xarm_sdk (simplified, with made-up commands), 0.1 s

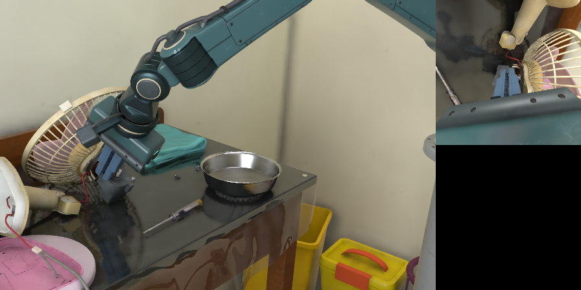R 646 38 73, 37 -44 -82, 78 -33 53, 5. Camera 537 856 426, -8 -93 -35, -100 7 4
arm.set_servo_cartesian([645.6, 38.0, 73.1, 147.2, 12.5, 58.8])
arm.set_gripper_position(38)

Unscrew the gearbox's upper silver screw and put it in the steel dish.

arm.set_servo_cartesian([646.8, 37.9, 74.0, 146.2, 9.2, 53.9])
arm.set_gripper_position(53)
